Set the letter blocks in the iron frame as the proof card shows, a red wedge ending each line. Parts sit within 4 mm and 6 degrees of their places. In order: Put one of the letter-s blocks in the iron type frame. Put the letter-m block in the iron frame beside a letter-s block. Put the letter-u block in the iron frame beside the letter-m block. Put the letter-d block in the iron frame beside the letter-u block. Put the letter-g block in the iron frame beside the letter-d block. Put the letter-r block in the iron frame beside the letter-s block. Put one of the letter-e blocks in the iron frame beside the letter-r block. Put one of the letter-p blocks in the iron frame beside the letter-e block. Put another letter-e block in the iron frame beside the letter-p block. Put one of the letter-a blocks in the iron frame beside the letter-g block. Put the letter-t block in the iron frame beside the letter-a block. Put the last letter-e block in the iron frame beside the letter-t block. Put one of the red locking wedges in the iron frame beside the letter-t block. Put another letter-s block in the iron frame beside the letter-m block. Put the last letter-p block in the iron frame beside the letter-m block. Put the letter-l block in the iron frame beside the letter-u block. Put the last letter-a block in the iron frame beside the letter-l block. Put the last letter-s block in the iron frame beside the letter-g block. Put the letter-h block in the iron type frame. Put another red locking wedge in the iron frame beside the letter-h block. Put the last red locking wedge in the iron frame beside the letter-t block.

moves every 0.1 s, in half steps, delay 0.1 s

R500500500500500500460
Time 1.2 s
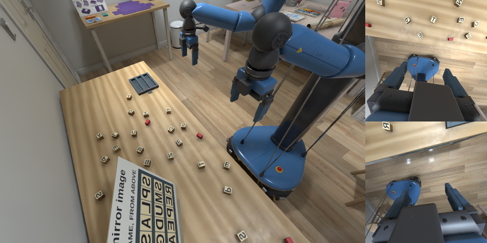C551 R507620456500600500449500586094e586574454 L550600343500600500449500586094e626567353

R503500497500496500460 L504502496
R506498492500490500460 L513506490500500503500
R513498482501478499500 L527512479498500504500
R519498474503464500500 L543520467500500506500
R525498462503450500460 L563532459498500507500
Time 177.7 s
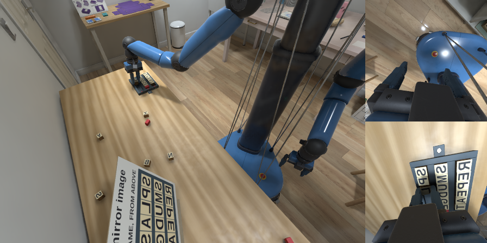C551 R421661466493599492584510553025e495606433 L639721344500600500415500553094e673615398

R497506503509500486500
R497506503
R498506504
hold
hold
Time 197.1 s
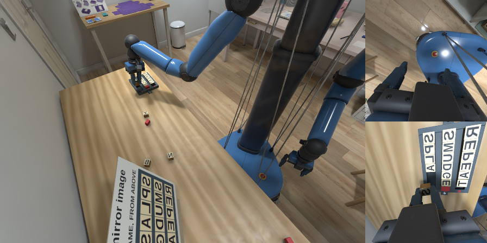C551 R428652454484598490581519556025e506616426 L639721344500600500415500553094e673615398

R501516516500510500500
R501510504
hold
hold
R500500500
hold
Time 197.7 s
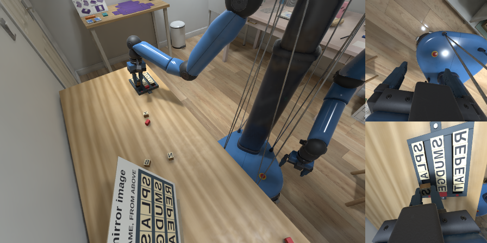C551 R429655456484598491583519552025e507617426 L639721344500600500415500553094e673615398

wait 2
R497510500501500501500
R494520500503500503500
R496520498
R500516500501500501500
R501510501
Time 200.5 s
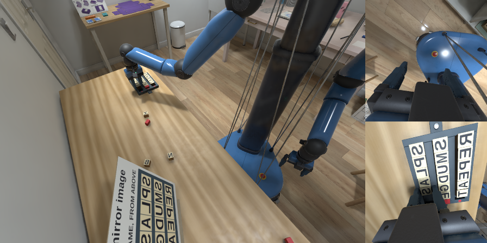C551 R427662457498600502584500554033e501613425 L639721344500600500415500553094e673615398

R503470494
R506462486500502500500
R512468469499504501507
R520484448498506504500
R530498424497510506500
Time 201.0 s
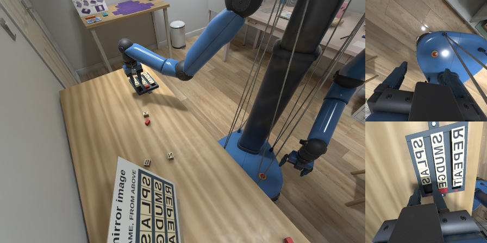C551 R429654450496600502586502551033e504616422 L639721344500600500415500553094e673615398

R536500405496514507500
R539500393496514507500
R544500389493514507500
R544502389493514507500
R542502391494516508500
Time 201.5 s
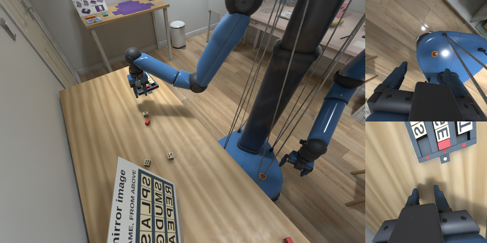C551 R441654421489599498591511539040e520625410 L639721344500600500415500553094e673615398

R539500399494514506500
R533500416494510506500
R523502437496508504500
R514502459496506501500
R508500479
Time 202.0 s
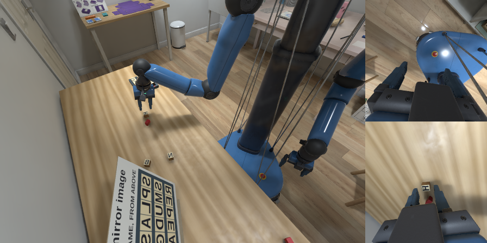C551 R449654401484599496594517529040e531629404 L639722344500600500415500553094e673615398

hold
R501500499
hold
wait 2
R496510498
R493522496500500503500
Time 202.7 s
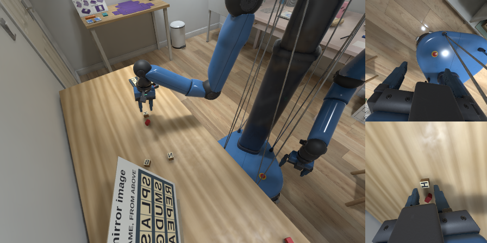C551 R449655400484599495594517529040e531629404 L639721344500600500415500553094e673615398

R493532496
R492536497
R493530498
R496522498
R499512499
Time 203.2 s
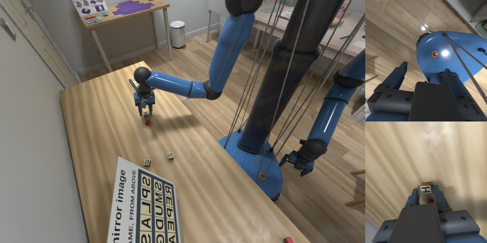C551 R447663399483598495594518529040e533629404 L639721344500600500415500553094e673615398

R500504500
hold
R500500500500500500475
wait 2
R500498500
hold
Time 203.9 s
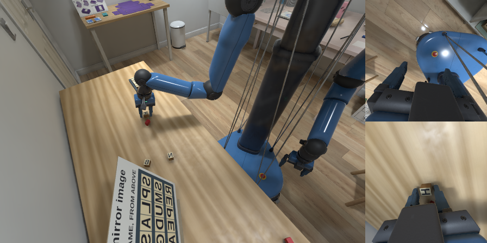C551 R447664399483598495594518529028e533629404 L639721344500600500415500553094e673615398

hold
hold
hold
R500490500
R499474501
R496454510500498500500
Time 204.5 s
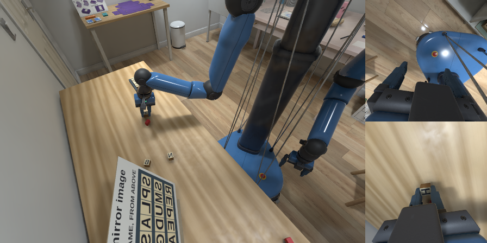C551 R447662399483598495594518529025e532629404 L639721344500600500415500553094e673615398

R494444522500496500500
R489456544500494500500
R480474566500492500500
R472490587500488500500
R468498605500484500500
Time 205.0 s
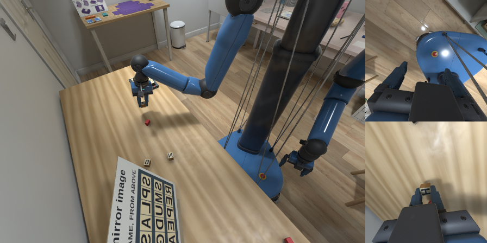C551 R443652410483598494592518534025e524627408 L639721344500600500415500553094e673615398

R466500612500484500500
R466498612500484500500
R466498607501484501500
R469500598501486501500
R478504579501490501500
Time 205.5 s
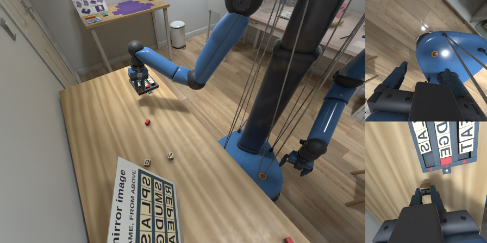C551 R434652441484598490586518548025e512621420 L639721344500600500415500553094e673615398

R485506556501492501500
R489512532
R494514514
R500510503500500500500
R500502500
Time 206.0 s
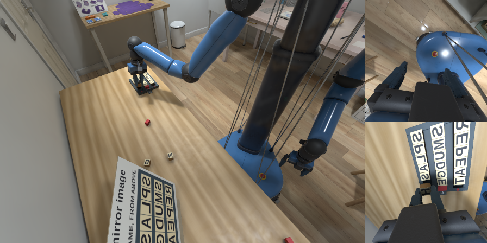C551 R431654452484598490583519552025e509618424 L639721344500600500415500553094e673615398

hold
hold
hold
R502500496503500506500
R502502493503500509500
R502510496501500507500
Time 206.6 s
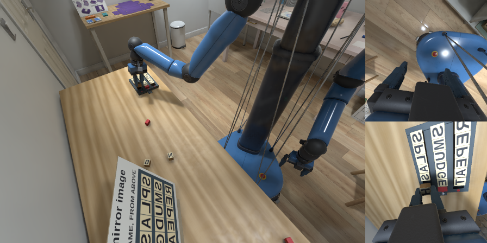C551 R431655451482598491582520553025e511620423 L639721344500600500415500553094e673615398

R500516500
R500518500
R500516500
R501510501
R504506502501500499500
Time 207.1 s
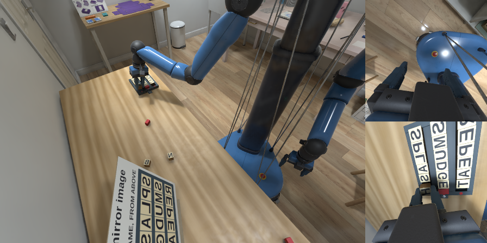C551 R431659451479597491582522553025e513621423 L639721344500600500415500553094e673615398

R503506500504500493500
R499508499509500486500
R494510500513500479500
R494510503515500478500
R497508503509500486500
